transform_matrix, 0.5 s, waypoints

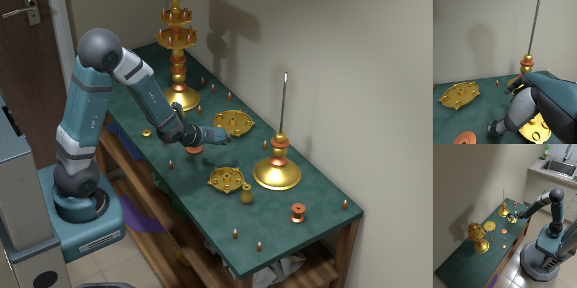R 515 83 107, 36 52 -78, 83 -56 1, 50, tips 15 2 124, 15 91 125, 6 43 74. Base. Camera -199 -1091 1253, 40 65 -65, 85 -52 0
matrix: 0.427 0.830 0.358 0.515 0.648 -0.557 0.520 0.083 0.631 0.010 -0.776 0.107; gripper: 0.050; thumb: 0.015 0.002 0.124; index: 0.015 0.091 0.125; middle: 0.006 0.043 0.074
base: 0.000 0.000 0.000

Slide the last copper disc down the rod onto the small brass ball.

matrix: 0.262 0.948 0.181 0.486 0.787 -0.318 0.529 0.175 0.559 0.004 -0.829 0.045; middle: 0.006 0.044 0.074
